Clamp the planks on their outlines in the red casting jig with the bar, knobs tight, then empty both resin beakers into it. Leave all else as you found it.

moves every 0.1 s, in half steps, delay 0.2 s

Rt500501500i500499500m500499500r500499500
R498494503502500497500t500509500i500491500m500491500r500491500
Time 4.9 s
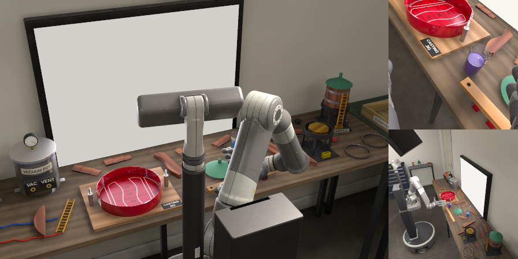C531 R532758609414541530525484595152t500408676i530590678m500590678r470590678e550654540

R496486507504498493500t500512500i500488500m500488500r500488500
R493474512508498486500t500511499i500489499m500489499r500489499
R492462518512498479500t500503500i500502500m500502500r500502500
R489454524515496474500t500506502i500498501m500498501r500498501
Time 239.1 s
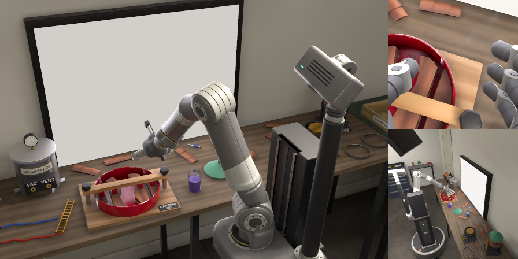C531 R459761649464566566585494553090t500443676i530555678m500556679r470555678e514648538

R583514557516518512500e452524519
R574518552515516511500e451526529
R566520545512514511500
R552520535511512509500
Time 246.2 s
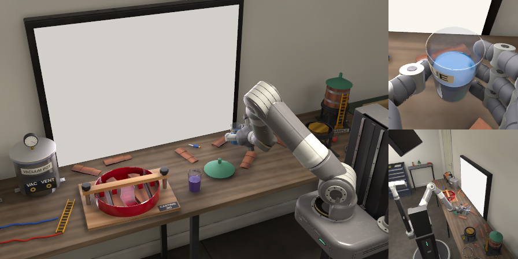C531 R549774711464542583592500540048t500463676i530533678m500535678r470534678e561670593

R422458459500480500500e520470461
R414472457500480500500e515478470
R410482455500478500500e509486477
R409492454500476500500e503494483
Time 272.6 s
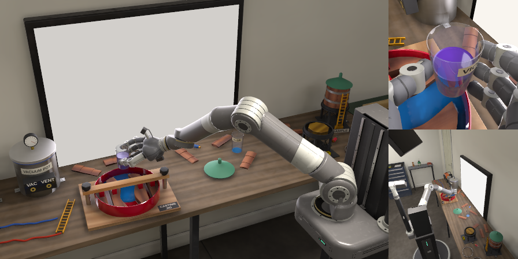C531 R431770651411542514516500599049t500464676i530535678m500536678r470532677e548682584

hold
hold
R503500502505498499500
R505500503513496498500
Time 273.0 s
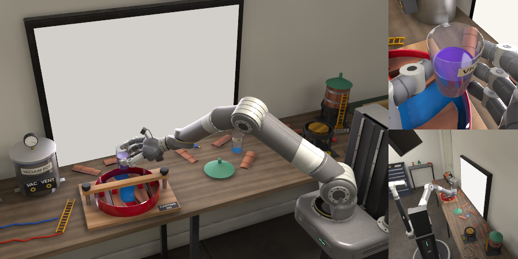C531 R431770651411542515516500599049t500464676i530535678m500536678r470532677e548682583

R506500506520494498500
R507498508527492497500
R508500509533490496500
R507500508534490494500
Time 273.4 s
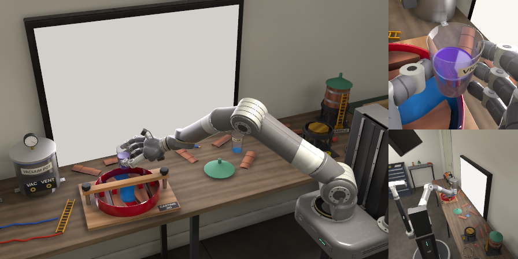C531 R432770652411542517511485598049t500464676i530535678m500536678r470532677e547683581

R504500509535490495500i500495500
R501500510535490495500
R501504510534490494500e483520474
R498502508534490494500
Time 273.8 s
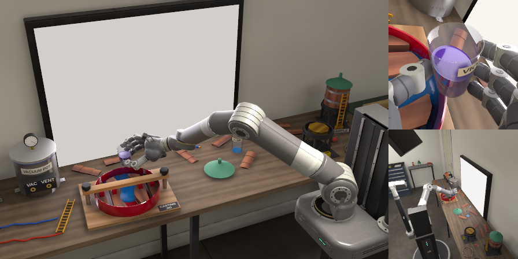C531 R433770655411541521502460591049t500464676i530536678m500536678r470532677e545685577

R497502505535490495500
R499502506533490496500
R499504506530492496500
R497502505527492497500
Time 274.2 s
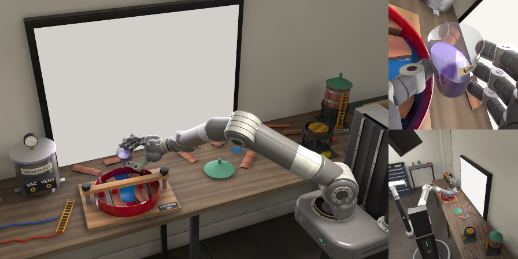C531 R432771656411539523493438578049t500464676i530535678m500536678r470532677e541690572

R497502501523492497500
R499502502521494496500
R499500502520496498500t500510498i500494499r500497500e489520480
R499500502520494498500
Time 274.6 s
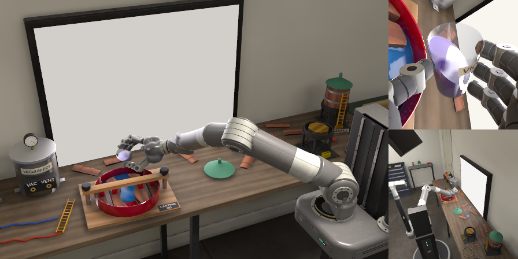C531 R432772657411537525487425565049t500463676i530535678m500535678r470532677e539694569

R500500500521494496500
R499498502523494497500
R497496498522494499500
R498494499520494498500
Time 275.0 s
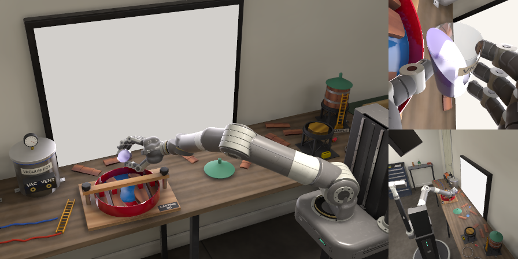C531 R431772657411536527482416551049t500463676i530535678m500535678r470531678e537697565

R498492499520494498500
R498492499520494498500
R497494498520494498500
R498494499520494498500e493518484
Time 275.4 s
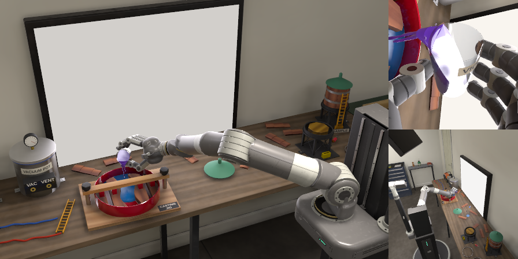C531 R431770657410533528478409534049t500463676i530535678m500535678r470531678e536700562

R498496496520494498500
R498496496521494496500
R499496497521494496500
R499496497520494498500
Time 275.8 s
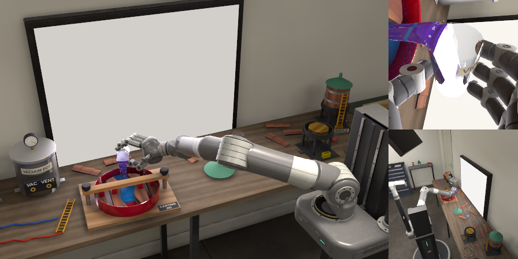C531 R430769657409531529474406521049t500463676i530535678m500535678r470531678e534704559

R499496495520494498500
R498494496523494497500e493524480
R499496495523494497500
R497496494523492497500
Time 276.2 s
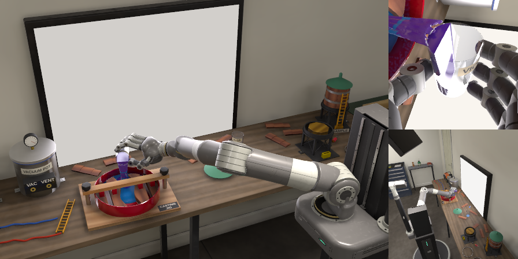C531 R430768656409529529471404504049t500463676i530535678m500535678r470531678e533708555

R499494495523492497500
R499492495525494496500
R498494492528492495500
R496492491530492496500e496530479
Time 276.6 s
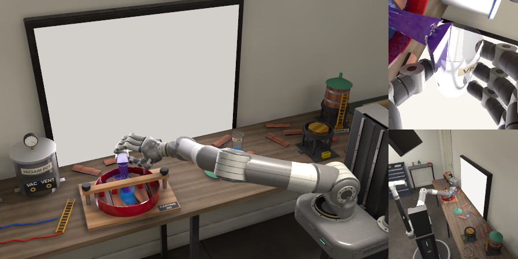C531 R429767654408526529468407482049t500463676i530535678m500535678r470531678e532712552

R498492492530490496500e496534479
R498492487531490495500
R498492487534490494500
R498494487535490495500
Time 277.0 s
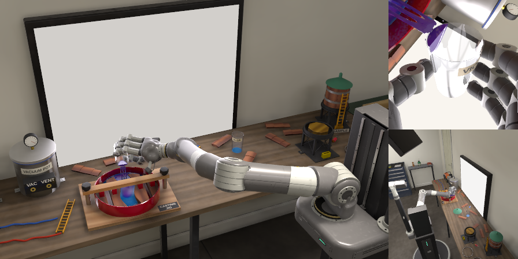C531 R429766652407524528467414462049t500463676i530535678m500535678r470531678e531719547

R498498487533490496500
R499496490529492498500
R500496493522494499500
R499500495515496497500e499520495
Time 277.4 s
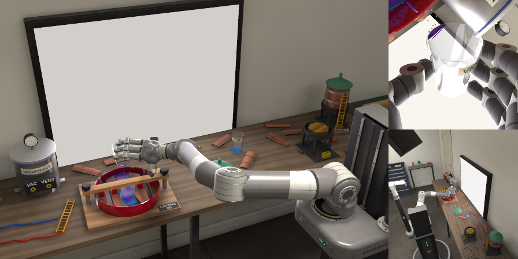C531 R428764649406520526468429438049t500463676i530535678m500535678r470531678e531725543

R499500497
hold
hold
R502500501500498500500
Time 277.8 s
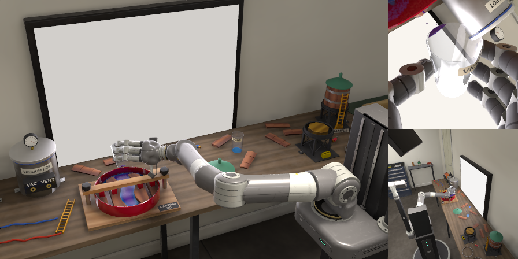C531 R428764649405520526468432434049t500463676i530535678m500535678r470531678e531727542

hold
hold
hold
hold
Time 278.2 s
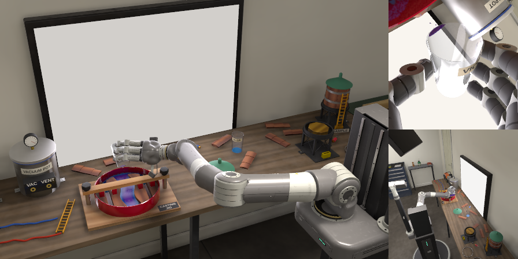C531 R428764649405520525468432433049t500463676i530535678m500535678r470531678e531727543

hold
hold
hold
hold
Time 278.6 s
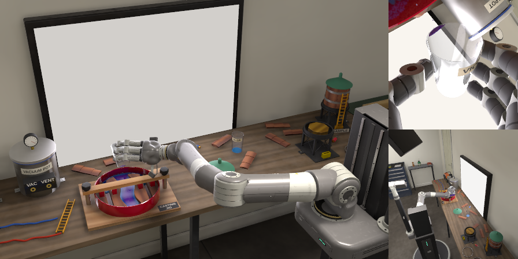C531 R428764649405520525468432434049t500463676i530535678m500535678r470531678e531727543

hold
hold
hold
hold
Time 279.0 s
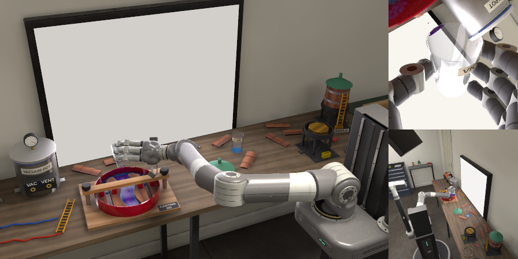C531 R428764649405520525468432434049t500463676i530535678m500535678r470531678e531727543

hold
hold
hold
hold
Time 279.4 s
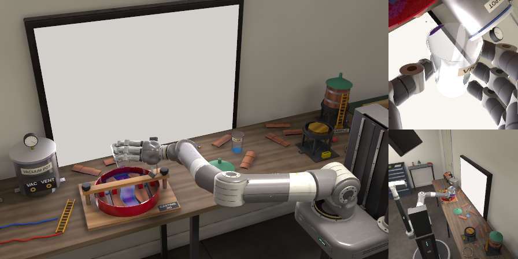C531 R428764649405520525468432434049t500463676i530535678m500535678r470531678e531727543

hold
hold
hold
hold
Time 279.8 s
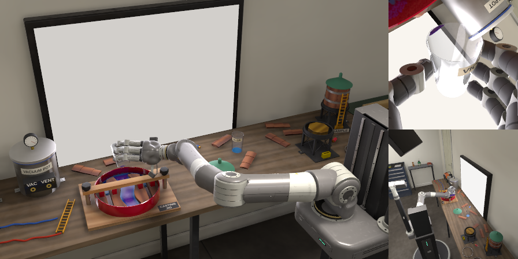C531 R428764649405520525468432434049t500463676i530535678m500535678r470531678e531727543

hold
hold
hold
hold
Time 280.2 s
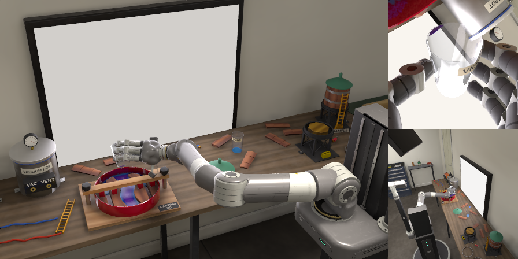C531 R428764649405520525468432434049t500463676i530535678m500535678r470531678e531727543

R501500503495502501500
R500500504487504502500
R500500507480506502500
R502500508475508504500e501476510
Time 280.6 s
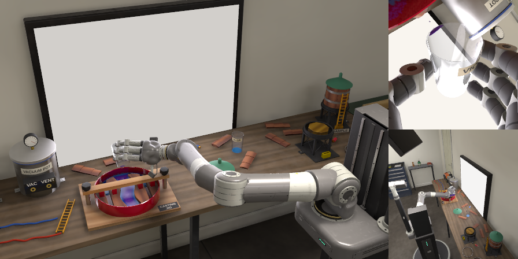C531 R428764650406520526468428439049t500463676i530535678m500535678r470531678e531726543

R503502511470510504500
R500504512467510504500
R502506513466510506500
R503508511465510505500e503470518
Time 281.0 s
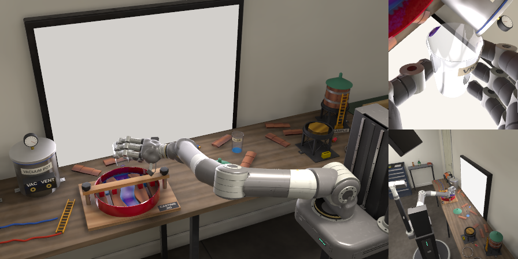C531 R428765652407523528467416457049t500463676i530535678m500535678r470531678e531720546

R503508511465512505500
R503508511466512506500
R504508509465510505500
R504508509466510503500
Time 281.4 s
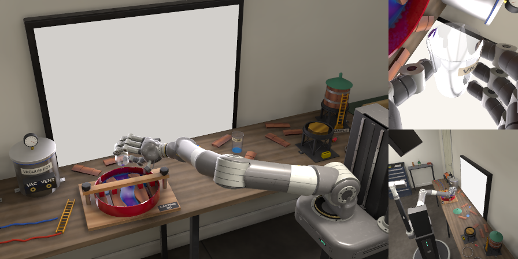C531 R429767654408526529469407483049t500463676i530535678m500535678r470531678e532713551

R504506509467510504500
R504506505466510506500e507474520
R506504506465510505500
R504504505465510505500
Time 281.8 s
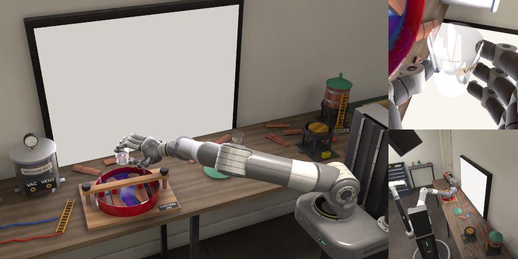C531 R430769656409530529473405514049t500463676i530535678m500535678r470531678e534706556

R504506505465510505500
R503508502466510503500
R505506503467510504500e509478521
R503506502466510506500
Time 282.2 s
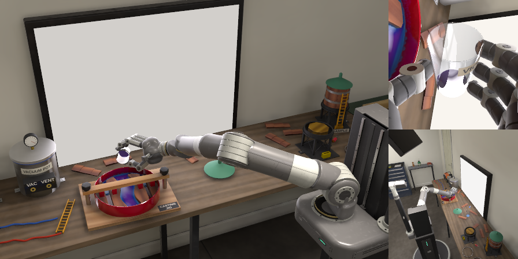C531 R431770657410534528478410538049t500463676i530535678m500535678r470531678e536700562

R504506500465512505500
R504502500465512505500
R504498498465510505500
R503496495466508506500
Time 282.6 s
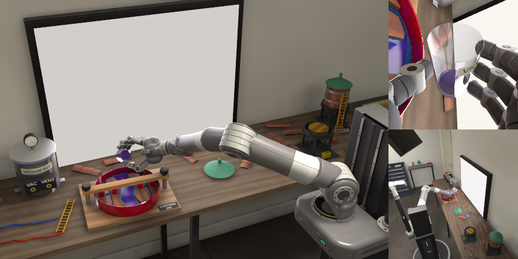C531 R432772657411537526488425564049t500463676i530535678m500535678r470531678e538694567

R505494496467510504500e514478520
R505494496466510503500
R502496492465510505500
R501494494465512505500
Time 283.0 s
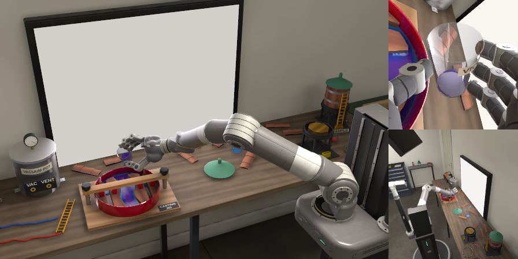C531 R432771656411540523496444583049t500463676i530535678m500535678r470531678e542689573

R501496491465510505500
R502496489466510506500
R503496490466510506500e512484516
R502492489466510506500
